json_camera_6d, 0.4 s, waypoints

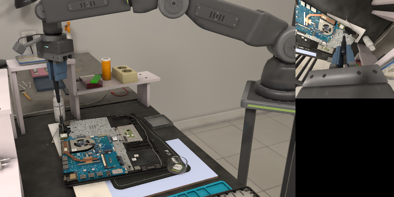R -258 -67 908, 1 93 36, -83 -20 52, 13. Camera 477, 0 -93 -36
{"arm": {"position": [-0.258, -0.067, 0.908], "rotation": [-0.557, 0.302, -0.773, -0.830, -0.197, 0.521], "gripper": 0.013}}

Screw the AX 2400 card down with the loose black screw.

{"arm": {"position": [-0.258, -0.064, 0.906], "rotation": [-0.943, 0.122, -0.310, -0.333, -0.342, 0.879], "gripper": 0.007}}
